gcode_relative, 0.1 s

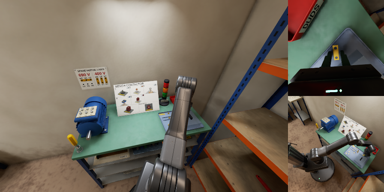R 742 -50 16, 0 0 -100, -15 -99 0, 29. Base. Camera -86 33 739, 75 31 -59, 38 -93 0

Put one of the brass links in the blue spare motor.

G91 G1 X0.0 Y0.0 Z0.0 A0.0 B0.0 C0.0 S8.5
